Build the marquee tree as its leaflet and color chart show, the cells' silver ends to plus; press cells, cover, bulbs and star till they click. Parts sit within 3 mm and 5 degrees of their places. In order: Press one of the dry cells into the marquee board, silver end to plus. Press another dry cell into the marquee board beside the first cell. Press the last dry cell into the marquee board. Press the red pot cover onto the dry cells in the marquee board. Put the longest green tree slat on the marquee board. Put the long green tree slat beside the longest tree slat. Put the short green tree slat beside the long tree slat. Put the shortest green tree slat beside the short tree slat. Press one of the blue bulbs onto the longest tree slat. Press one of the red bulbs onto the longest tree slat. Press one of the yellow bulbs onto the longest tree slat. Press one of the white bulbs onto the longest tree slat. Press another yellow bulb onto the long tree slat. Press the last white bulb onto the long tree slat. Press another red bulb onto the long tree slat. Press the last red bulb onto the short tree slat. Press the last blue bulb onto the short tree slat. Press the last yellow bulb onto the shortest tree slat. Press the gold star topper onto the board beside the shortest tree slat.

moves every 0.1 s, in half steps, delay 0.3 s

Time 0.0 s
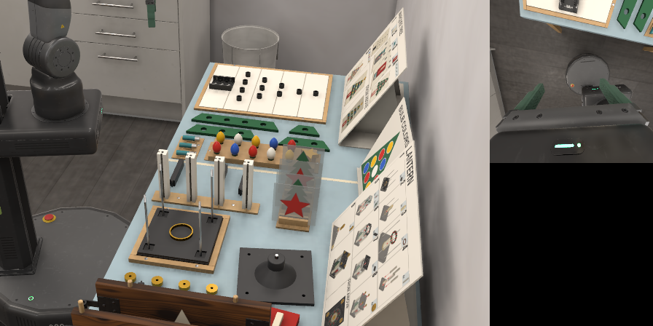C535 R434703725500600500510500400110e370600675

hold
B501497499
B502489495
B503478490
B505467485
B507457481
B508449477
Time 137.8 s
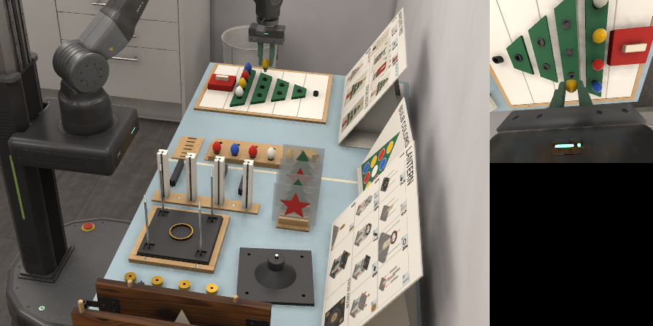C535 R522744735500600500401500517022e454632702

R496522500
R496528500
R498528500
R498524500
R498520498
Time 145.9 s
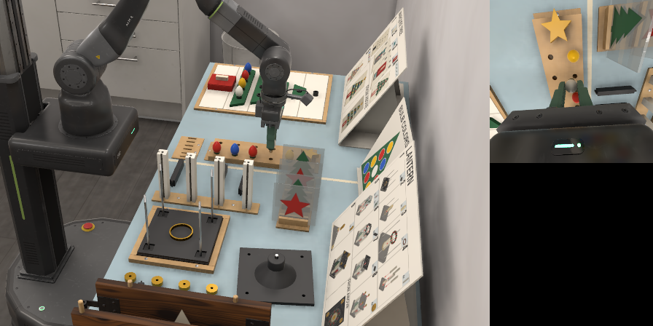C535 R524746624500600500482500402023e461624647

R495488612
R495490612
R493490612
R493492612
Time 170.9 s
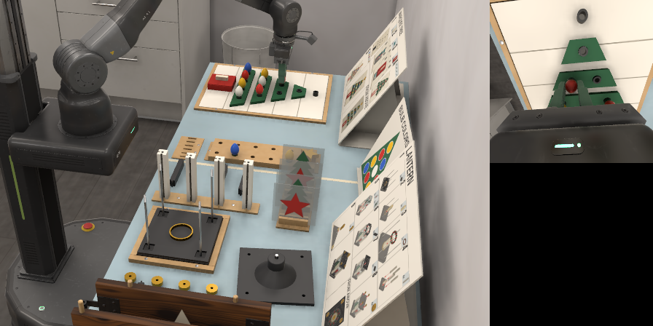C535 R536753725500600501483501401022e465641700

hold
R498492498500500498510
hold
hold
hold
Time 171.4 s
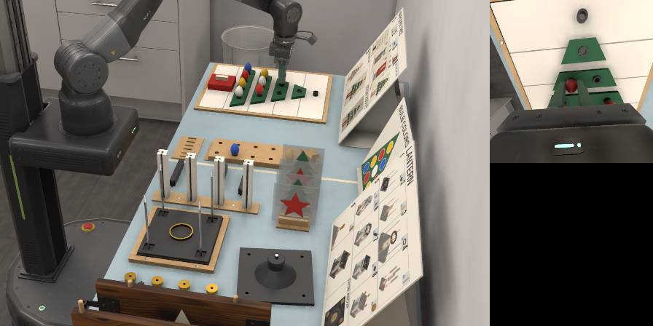C535 R536753725499600501483500402022e465640699

hold
hold
R496490498
R496474498
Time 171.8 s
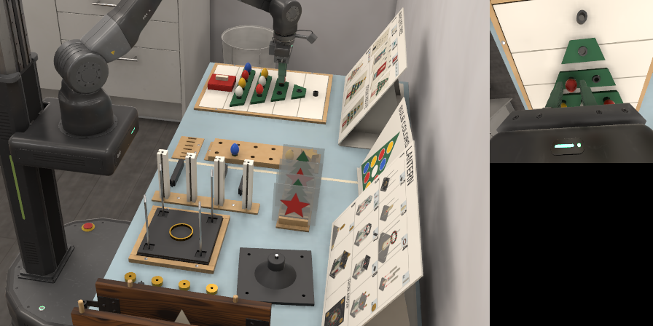C535 R536752725500600501483501402032e464640699

R492456486
R485446464
R476452435
R466470413
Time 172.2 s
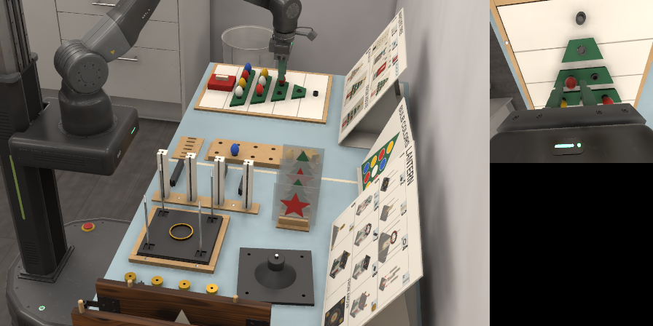C535 R535749725500600501483501401032e463638699

R463488399500500500503
R461498393
R459504393
R459504393
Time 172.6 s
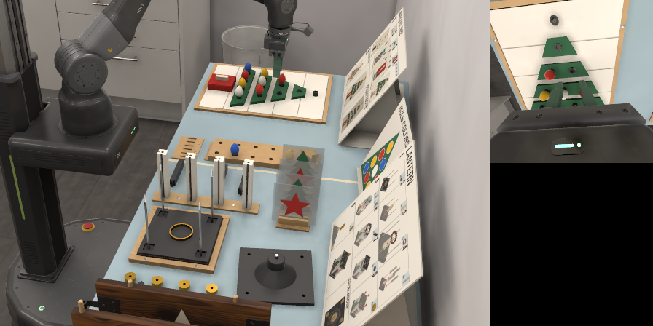C535 R530741710500600501483501402032e458629690

R461504393
R461504393
R459504393
R459504393498500500500
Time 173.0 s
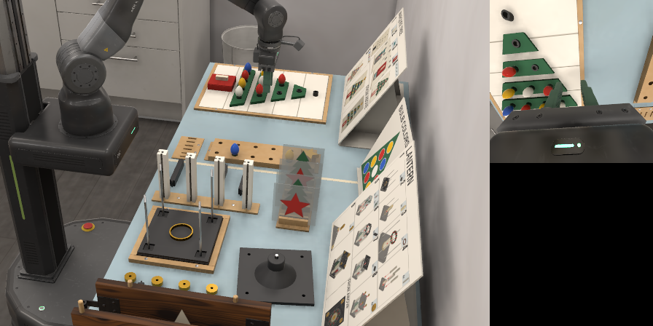C535 R522742687500600501483501401035e453622679

R461504393
R461504393
R459504393
R461504395
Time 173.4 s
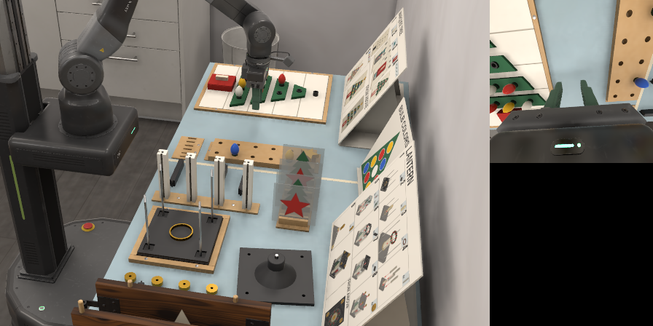C535 R514743664500600501483501401035e450617668

R461504397
R463504401
R470504417
R477502443
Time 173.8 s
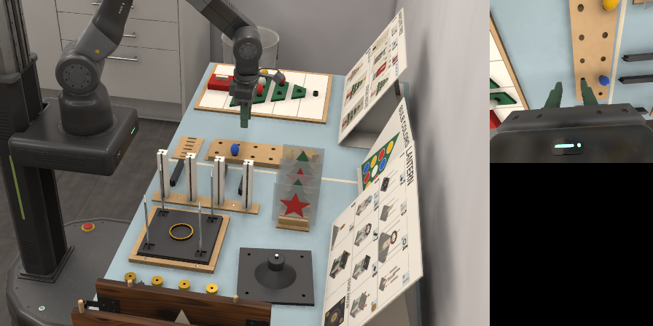C535 R505744641500600501483501401035e447615657

R487500470
hold
hold
R500500500
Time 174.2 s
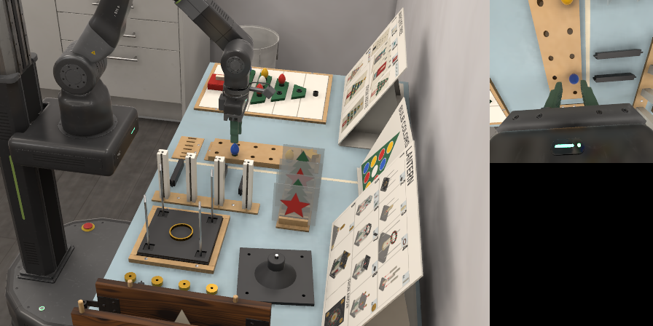C535 R500745625500600501483501401035e446614648

hold
R498504500
R498514502498500500500
R498526502
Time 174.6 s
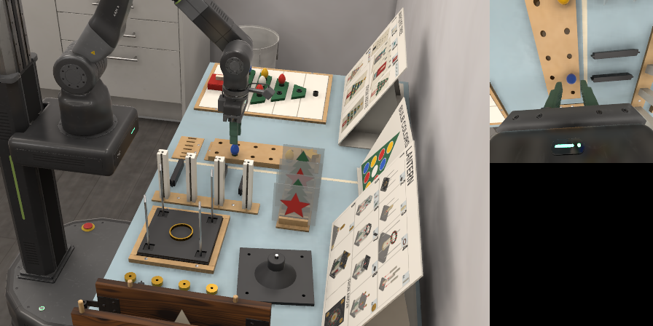C535 R500745625500600500483500401035e446614648

R498538502
R498538500
R498526500
R496512500
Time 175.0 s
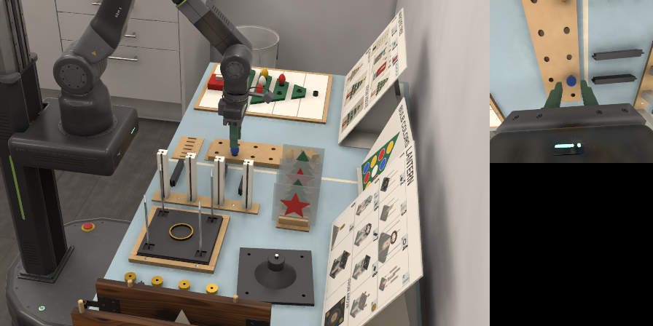C535 R500749625500600499483499401035e448616648

R496504500
hold
hold
R500498500500500500464
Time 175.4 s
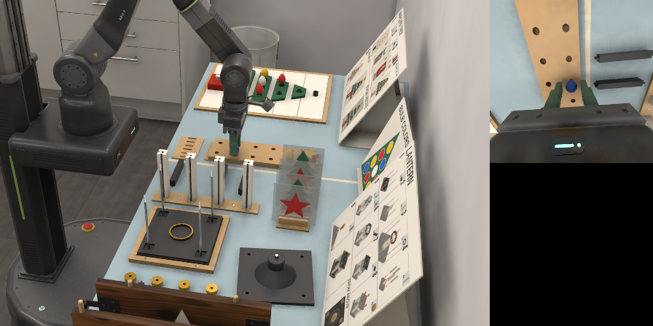C535 R499754625500600499483499401035e453618647

hold
R498500500
hold
hold
hold
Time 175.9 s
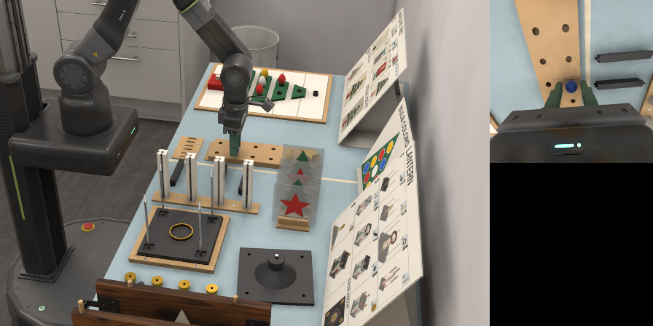C535 R499754625500600499483499401035e453619647

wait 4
R498500502
hold
R498500502
hold
hold
R498486502
R500468504
R506448518
R513438538
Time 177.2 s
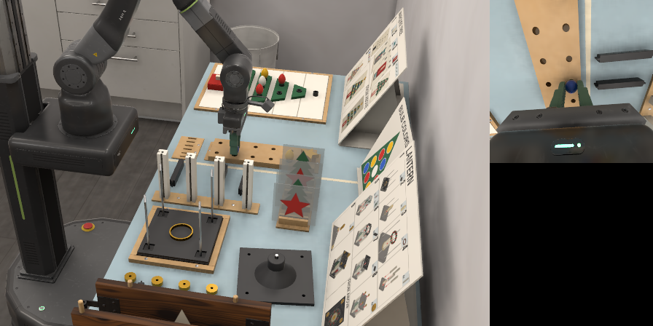C535 R499755625500600499483499401022e453619647

R524448565
R532464585
R536480597
R537488599
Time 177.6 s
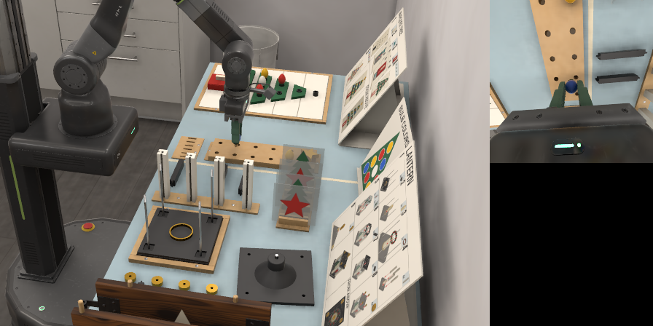C535 R501745629500600499483499401022e446614650

R537492599
R537490599
R537490599
R537492599
